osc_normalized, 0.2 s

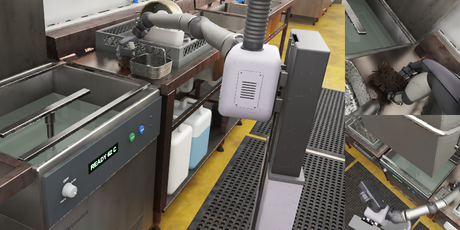R 585 -480 257, -5 19 -98, 100 8 -3, 42, tips 12 10 105, 17 64 105, 4 64 105, -10 64 102. Camera 92 1183 828, 14 -89 -44, -98 -19 7

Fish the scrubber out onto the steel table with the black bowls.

[0.001, 0.002, -0.005, 0.000, 0.000, 0.000, -0.06, 0.005, -0.067, 0.004, 0.001, 0.049, 0.004, -0.006, 0.031, 0.003, -0.004, 0.025, -0.001]
